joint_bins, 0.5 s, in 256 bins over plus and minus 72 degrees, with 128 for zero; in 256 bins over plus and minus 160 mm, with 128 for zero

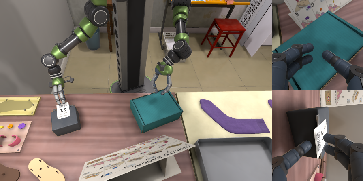R joints 81 3 61 36 -63 -95, 328 -571 78, 95 -3 -31, 31 -1 95, 21, tips 0 -20 146, 12 19 146, -12 19 147. L joints -27 -3 85 50 -61 34, 485 -83 149, 63 -42 -65, -67 -71 -20, 16, tips 0 17 145, 12 -16 146, -12 -16 146. Torso joints 808. Base. Camera 887 -406 795, -55 26 -79, 38 93 4

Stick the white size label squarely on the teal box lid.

128 128 128 128 128 128 6 128 135 128 128 122 128 128 122 128 128 128 128 128 128 128 33 128 128 128 128 128 128 128 128 128 128 128 128 128
